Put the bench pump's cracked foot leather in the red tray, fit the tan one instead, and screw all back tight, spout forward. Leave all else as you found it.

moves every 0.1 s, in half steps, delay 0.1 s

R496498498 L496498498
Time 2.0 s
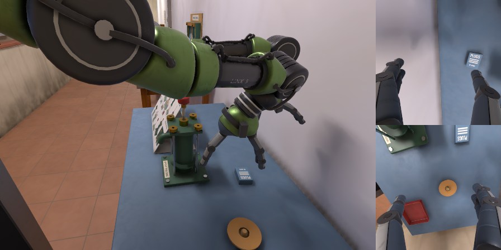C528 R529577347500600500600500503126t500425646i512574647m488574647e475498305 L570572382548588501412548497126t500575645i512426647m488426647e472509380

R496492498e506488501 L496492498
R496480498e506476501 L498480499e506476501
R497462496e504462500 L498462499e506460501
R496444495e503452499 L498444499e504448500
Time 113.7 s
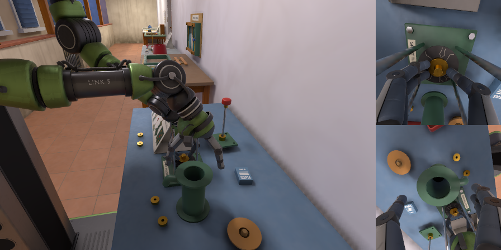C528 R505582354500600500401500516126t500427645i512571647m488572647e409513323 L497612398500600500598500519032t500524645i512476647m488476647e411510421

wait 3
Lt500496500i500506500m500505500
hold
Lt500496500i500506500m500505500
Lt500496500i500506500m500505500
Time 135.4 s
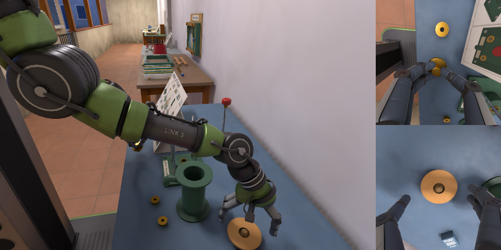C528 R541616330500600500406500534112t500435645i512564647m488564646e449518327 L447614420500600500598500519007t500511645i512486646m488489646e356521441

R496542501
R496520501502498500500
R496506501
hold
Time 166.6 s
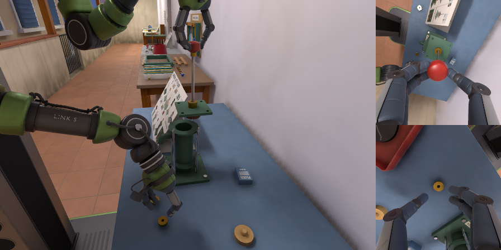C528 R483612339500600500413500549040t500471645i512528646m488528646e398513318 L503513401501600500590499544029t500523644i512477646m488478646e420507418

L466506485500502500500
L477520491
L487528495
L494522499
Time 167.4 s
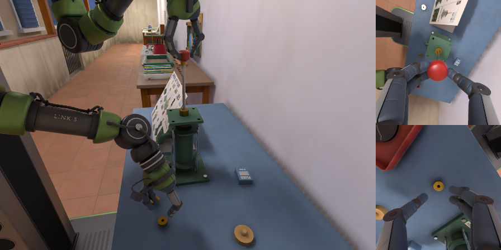C528 R483612339500600500413500549041t500471645i512528646m488528646e398513318 L497518398500600500590500543029t500523644i512477646m488478646e414509419

L496492501
Li500528487
hold
hold
hold
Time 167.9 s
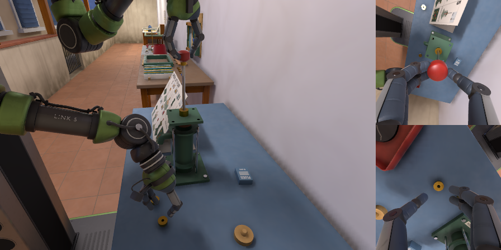C528 R483612339500600500413500549041t500471645i512528646m488528646e398513318 L497519398500600500590500543029t500523644i512477646m488478646e414509419

R498500502 L498492502
hold
R500500502
hold
L496492501
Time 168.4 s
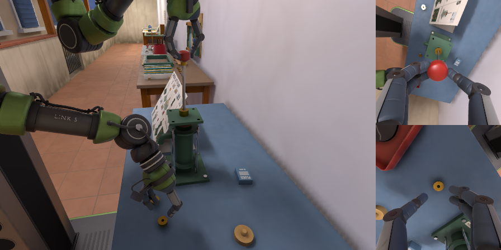C528 R483612339500600500413500549041t500471645i512528646m488528646e399513318 L497519398500600500590500543029t500523644i512477646m488478646e414509419

hold
hold
hold
hold
R498528500 L498494500
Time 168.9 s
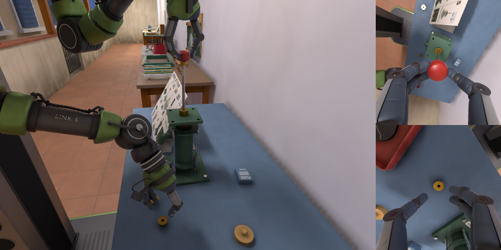C528 R483612340500600500413500549041t500471645i512528646m488528646e399513318 L497519398500600500590500543029t500523644i512477646m488478646e414509419

R498556500
R498574500 L498496500
R500572500 L496496499
R498552500 L496498499
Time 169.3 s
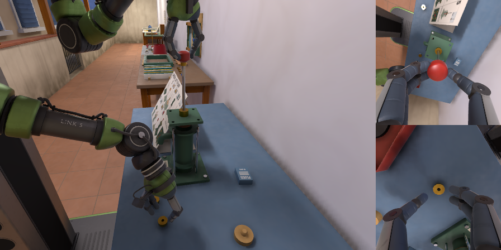C528 R483619339500600500413500549041t500471645i512528646m488528646e403514320 L497519398500600500590500543029t500523644i512477646m488478646e414509419

hold
L494496499500498500500
L494496499
L496504499
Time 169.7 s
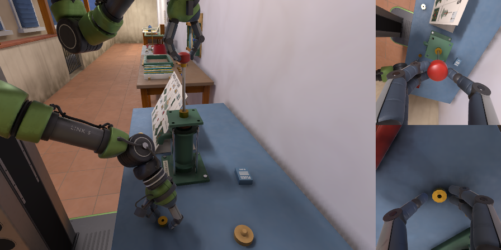C528 R483626339500600500413500549041t500471645i512528646m488528646e407514321 L497520398500600500590500543029t500523644i512477646m488478646e413509419

L498510502
L498514502
L498512502
L498506502
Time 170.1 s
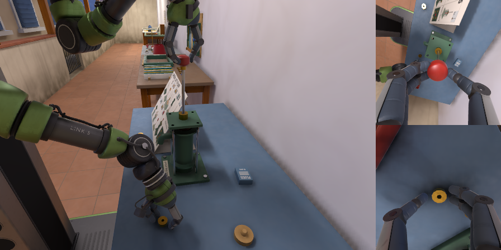C528 R483626339500600500413500549041t500471645i512528646m488528646e407514322 L497522398500600500590500544029t500523644i512477646m488478646e412510420

L496500501
hold
hold
hold
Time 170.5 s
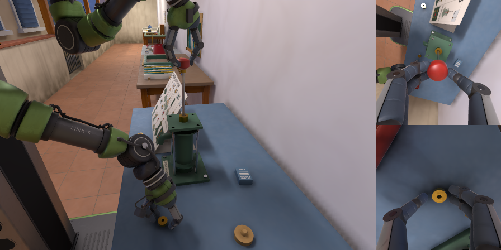C528 R483626339500600500413500549041t500471645i512528646m488528646e407514322 L497524398500600500590500544029t500523644i512477646m488478646e411510420

Rt500504500i500496500m500496500 L498506500
Rt500511500i500488500m500488500 L498524502
Rt500511500 L498548502
Rt500503499i500497499m500497499 L499568504
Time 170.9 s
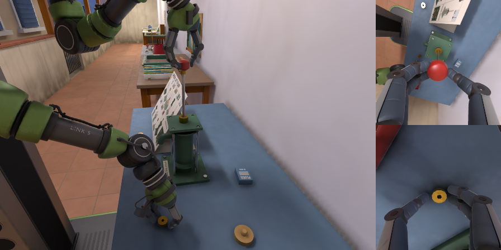C528 R483626339500600500413500549032t500475645i512524647m488524647e407514322 L497526398500600500590500544029t500523644i512477646m488478646e410510420

Rt500513495i500490497m500490497 L497592504
Rt500525488i500481492m500481492 L495616503
Rt500531483i500475489m500475489 L498610502
R500494500t500529484m500475489 L498590502
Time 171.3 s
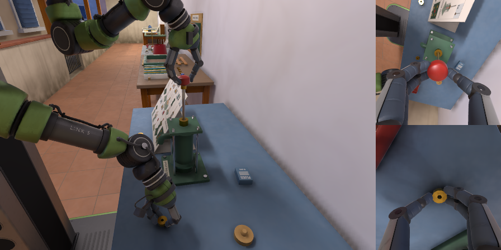C528 R483626339500600500413500549019t500482644i512518646m488518646e407514322 L497540398500600500590500544029t500523644i512477646m488478646e406512422

R498474500t500527486i500475489 L498556502
R498454500m500474489 L496528501
R498458502
R498472502
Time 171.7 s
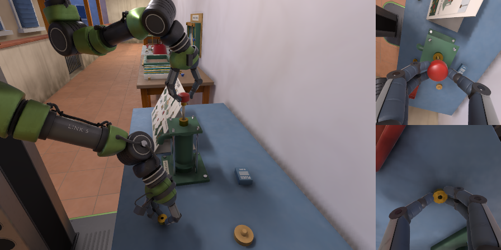C528 R483622339500600500413500549018t500484643i512518646m488519646e404514320 L497552399500600500590500544029t500523644i512477646m488478646e403512424

hold
hold
hold
hold
